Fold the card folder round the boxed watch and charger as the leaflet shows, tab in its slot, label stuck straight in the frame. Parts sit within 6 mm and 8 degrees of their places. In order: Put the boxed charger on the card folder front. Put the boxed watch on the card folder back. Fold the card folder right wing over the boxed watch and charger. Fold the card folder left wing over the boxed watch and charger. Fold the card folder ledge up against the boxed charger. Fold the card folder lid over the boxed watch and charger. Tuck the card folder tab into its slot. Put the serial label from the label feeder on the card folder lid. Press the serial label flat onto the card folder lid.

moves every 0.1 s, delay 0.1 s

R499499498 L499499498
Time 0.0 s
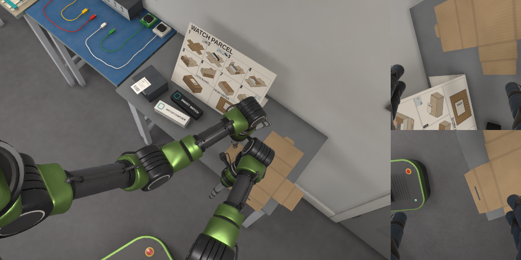C567 R537783315500600500585500553126t500425646i512574647m488574647e513705250 L557781362541588525425548454126t500575645i512426647m488426647e474718310

R501499499501501499500 L497498502500499499500
R504498500502503498500 L494497508501496498500
R508498500504505497500 L488495519502492497500
R513498499506509496500 L482493530502488495500
R519497497507513495500 L472490542503482493500
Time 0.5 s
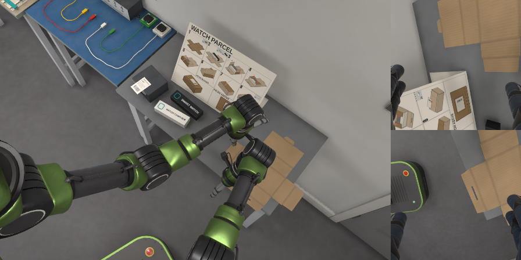C567 R539783316503600503587496549126t500425646i512574647m488574647e513707248 L555780367541586529430550449126t500575645i512426647m488426647e472719312

R525495494508516494500 L463487553503476490500
R531493490509521493500 L454484558503470488500
R535490485511525492500 L447482559502465486500
R538487479511529492500 L445479551501461485500
R539484472512532493500 L445476539499458483500
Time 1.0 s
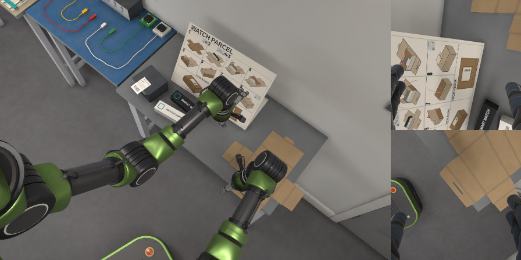C567 R551780313514598513596483521126t500425646i512574647m488574647e513718237 L537774390539579548464561429126t500575645i512426647m488426647e460725315

R537480465512533494500 L451473520496457482500
R534476459512534495500 L459471500493458480500
R529472454511534497500 L470469477490461480500
R523470450512533498500 L482469457487465480500
R516468447512532499500 L493469439485471481500
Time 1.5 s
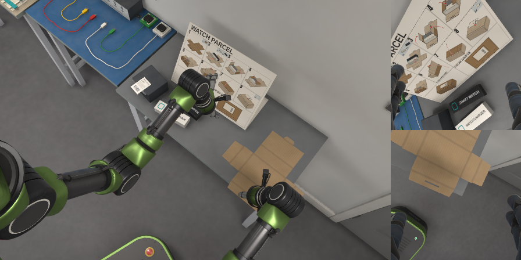C567 R565771298528594518594478473126t500425646i512574647m488574647e510730219 L522763390528576559522555419126t500575645i512426647m488426647e447733308

R510466445512531500500 L502471425483477483500
R504464444511530501500 L506473416482483485500
R498464443511528502500 L508475411482488488500
R491464444510526503500 L507477409482492490500
R487465446510524503500 L505478408482495492500
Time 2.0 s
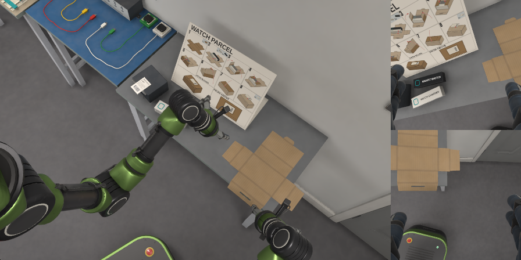C567 R567757277534592520575486436126t500425646i512574647m488574647e501738202 L524752359531582548551528419126t500575645i512426647m488426647e440739294

R484467450509521504500 L500479409482497494500
R482471455507518504500 L496481412482499496500
R482475462506515503500 L493483420483501498500
R484480468504512503500 L491486431485502499500
R486484476503509502500 L491489445488502500500
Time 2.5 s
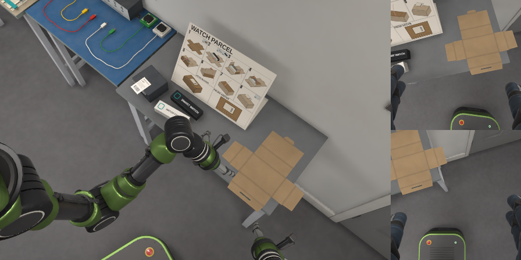C567 R561746260535591522558497418126t500425646i512574647m488574647e491741192 L523745325535589529554506416126t500575645i512426647m488426647e433741285

R489488482502506502500 L491493459491502501500
R492493488501504501500 L493495474
L496497486
hold
hold
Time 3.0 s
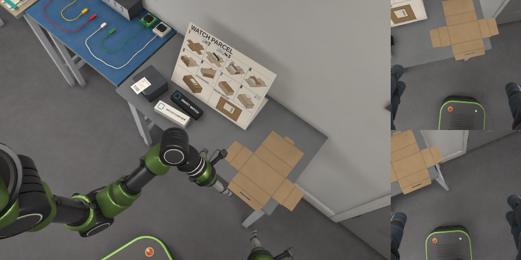C567 R558743255535591521553500415126t500425646i512574647m488574647e488742190 L521743315534591522553500415126t500575645i512426647m488426647e431742283

R499499499
hold
hold
hold
L498500499
R498499499 L498499499
hold
hold
R499499499
R499499499 L499499499
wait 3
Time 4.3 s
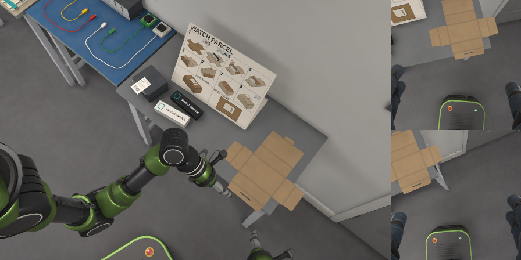C567 R558743255535591521553500415126t500425646i512574647m488574647e488742190 L521743314534591521553500415126t500575645i512426647m488426647e431742283

B503505503
B509512507
B515521511
B520528515
B525536519
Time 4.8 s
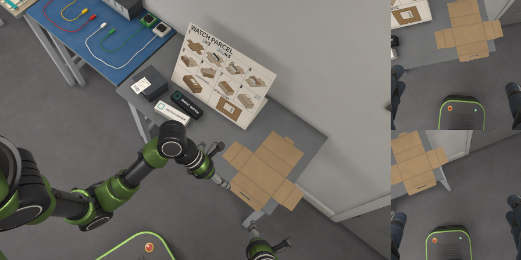C567 R557743267534591523555500417126t500425646i512574647m488574647e490742201 L519743326534591523555501417126t500575645i512426647m488426647e429742293

B529542522
B532548525
B535551527
B537554529
B538556530
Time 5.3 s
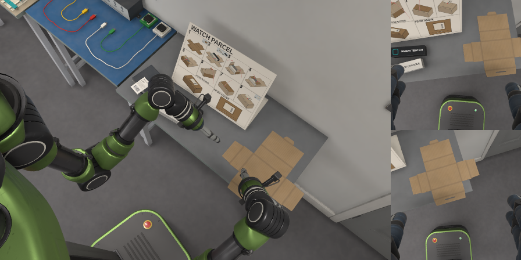C567 R553743311532591525563500422126t500425646i512574647m488574647e492742238 L509743366531591526563500422126t500575645i512426647m488426647e423742323

B539557531
B538556530
B537554529
B535551527
B532547525
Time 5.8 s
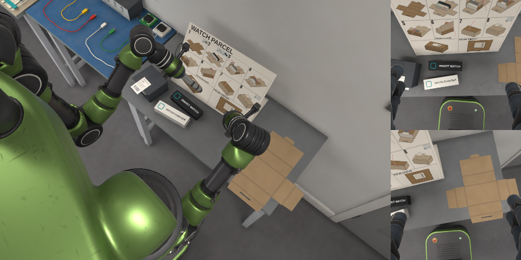C567 R542743361529591528571499430126t500425646i512574647m488574647e490742281 L492743410528591529571500430126t500575645i512426647m488426647e412742358

B528541522
B523534519
B519527515
B514519510
B508511506
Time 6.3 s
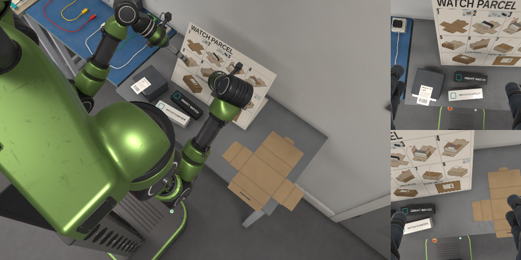C567 R533743388527591530576499435126t500425646i512574647m488574647e487742305 L480743434527591530576500434126t500575645i512426647m488426647e404742377

hold
hold
hold
hold
hold
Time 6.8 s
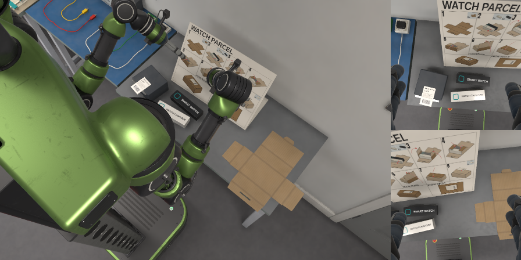C567 R533743388527591531576500435126t500425646i512574647m488574647e486742306 L480743434526591531576500435126t500575645i512426647m488426647e403742378

hold
hold
hold
hold
hold
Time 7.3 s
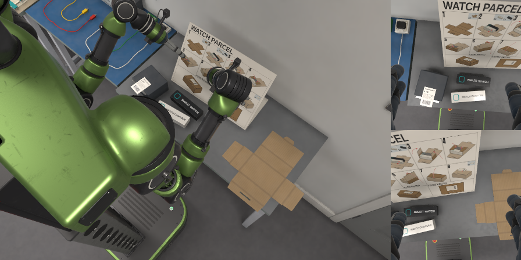C567 R533743389527591530576500435126t500425646i512574647m488574647e487742307 L480743435526591531576500435126t500575645i512426647m488426647e403742378

hold
hold
hold
R499502499 L499502499
R499507499e500508500 L499507499e500508500
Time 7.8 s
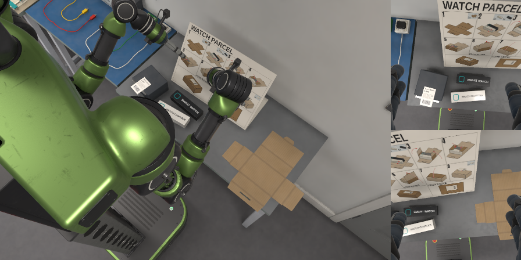C567 R533743389527591530576500435126t500425646i512574647m488574647e486742306 L480743435526591531576500435126t500575645i512426647m488426647e403742378

R499514499e501515501 L499514499e501515501
R499522499e501523501 L499522499e501523501
R500529499e500527499 L499529499e499527499
R500533499e499529498 L500533499e498529498
R499533499e498529498 L499533499e498529498
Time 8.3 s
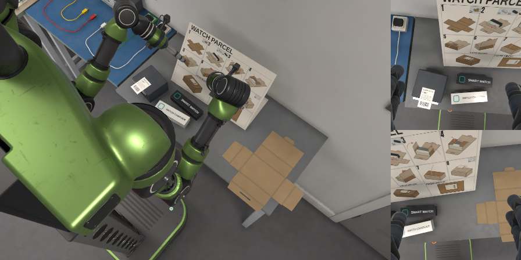C567 R533752389527592530576500435126t500425646i512574647m488574647e486750306 L480752435526591531576500435126t500575645i512426647m488426647e403750377

R499530499e499529499 L499531499e499529499
R499529499e500529500 L499529499e500529500
R499528499e501529501 L499528499e501529501
R499529500e501529501 L500528499e501529501
R500528500e501529501 L500528500e501529501
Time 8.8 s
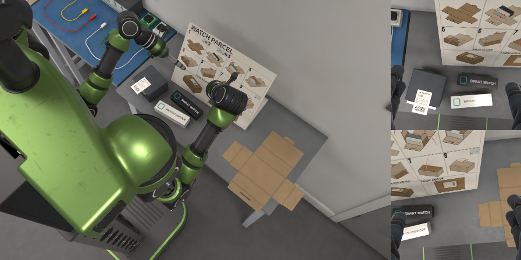C567 R533764389527591530576500435126t500425646i512574647m488574647e486761306 L480764435526591531576500435126t500575645i512426647m488426647e403761377

R500528500e501529501 L500528500e501529501
R499528499e501529501 L499528499e500529501
R499528499e500529500 L499528499e500529501
R499527499e501529501 L499527499e501529501
R499528499e501529501 L499528499e501529501
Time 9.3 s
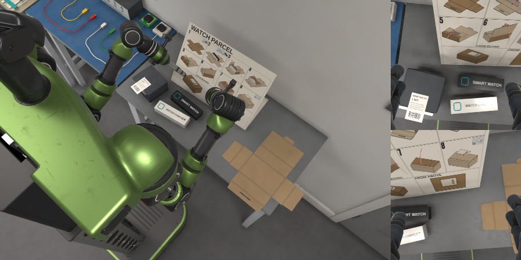C567 R533775389527591530576500435126t500425646i512574647m488574647e486773306 L480776435526591531576500435126t500575645i512426647m488426647e403773377

R499526499e502529502 L499526499e502529502
R500522499e503528504 L499522499e503528503
R500515499e503521504 L500515499e503521503
hold
R499503499
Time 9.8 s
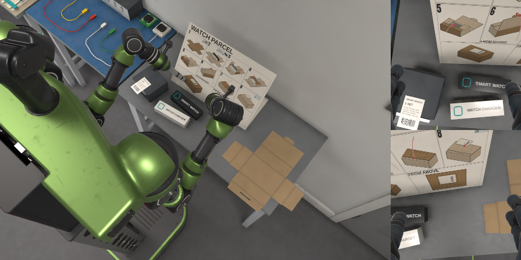C567 R533783389527591531576500435126t500425646i512574647m488574647e487782307 L480784435526591531576500435126t500575645i512426647m488426647e403782378

L499501499
hold
hold
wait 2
Lt500504498i500496498m500496498
Lt500513493i500487493m500487493
